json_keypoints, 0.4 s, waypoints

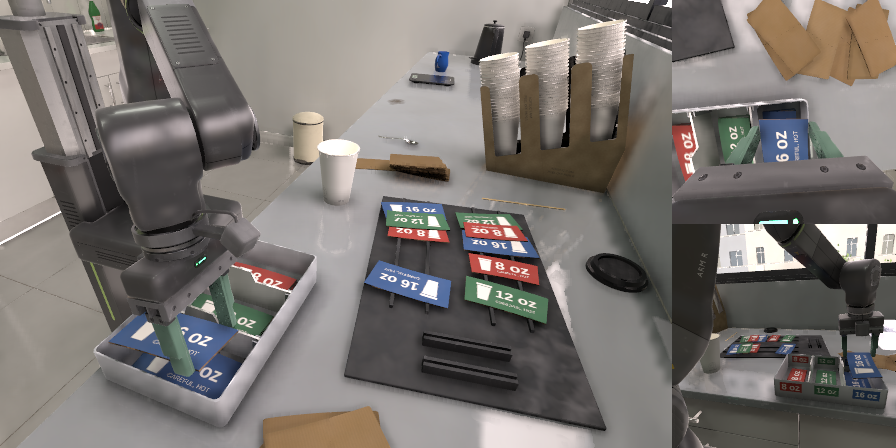R 414 -383 91, 16 -10 -98, -6 -99 9, 69. Base. Camera 630 -626 448, -22 80 -55, 96 29 4
{"arm": {"points": [394.3, -372.0, 208.6, 416.7, -339.3, 86.9, 411.1, -427.6, 94.6]}, "base": [0.0, 0.0, 0.000]}

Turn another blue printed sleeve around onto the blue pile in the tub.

{"arm": {"points": [394.9, -372.2, 193.3, 417.1, -340.3, 71.8, 411.5, -426.4, 79.0]}, "base": [0.0, -0.2, 0.000]}
